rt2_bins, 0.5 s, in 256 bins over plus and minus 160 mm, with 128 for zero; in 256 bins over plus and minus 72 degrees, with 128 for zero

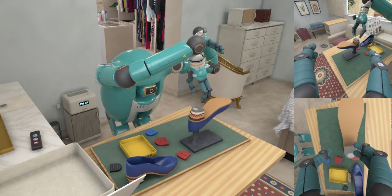R 529 19 267, -10 28 -95, 99 -1 -11, 54, tips 0 -36 146, 12 35 147, -12 35 147. L 323 278 379, 83 -48 -29, -52 -85 -10, 126, tips 0 75 145, 12 -74 147, -12 -74 147. Base. Camera 1179 -671 665, -76 49 -41, 54 84 0

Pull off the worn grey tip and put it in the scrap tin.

0 143 117 110 103 119 129 146 128 128 128 128 128 128 128 128 128 128 128 128 128 128 128 0 128 128 128 128 128 128 128 128 128 128 128 128
